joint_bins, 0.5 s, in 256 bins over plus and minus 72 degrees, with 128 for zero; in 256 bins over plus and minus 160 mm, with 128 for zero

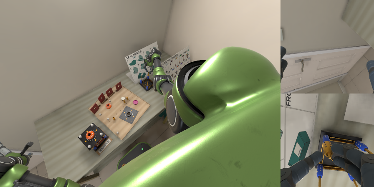R joints 38 43 46 30 -69 120, 622 -596 130, -8 -2 -100, -96 -27 8, 15, tips 0 -16 145, 12 15 146, -12 17 146. L joints 25 0 130 0 -109 -1, 524 426 301, 80 37 -47, -43 -20 -88, 126, tips 0 75 145, 12 -74 147, -12 -74 147. Torso joints 689. Base. Head -40 57. Camera 88 -46 901, 41 -34 -84, -64 -77 0

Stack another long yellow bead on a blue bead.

119 106 177 123 108 148 45 128 127 128 128 130 128 128 129 128 128 128 128 128 128 128 255 128 128 128 128 128 128 128 128 128 128 128 128 128 128 128
